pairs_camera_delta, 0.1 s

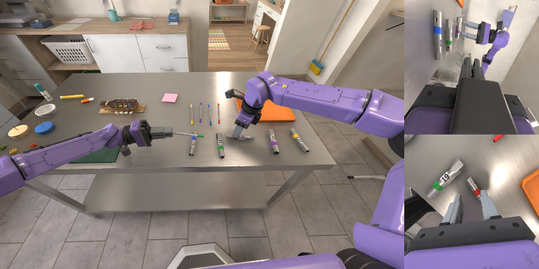R 142 -16 623, -17 59 79, 45 -66 59, 39. L -120 -9 563, 100 -7 6, 0 -66 -75, 7. Camera 521, 0 -66 -75

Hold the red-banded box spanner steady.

R: position x=+13 y=-5 z=+2 rotation rx=+0.5 ry=-8.9 rz=-7.1 | L: position x=+0 y=+0 z=+0 rotation rx=+0.0 ry=+0.1 rz=+0.0 grip=-7
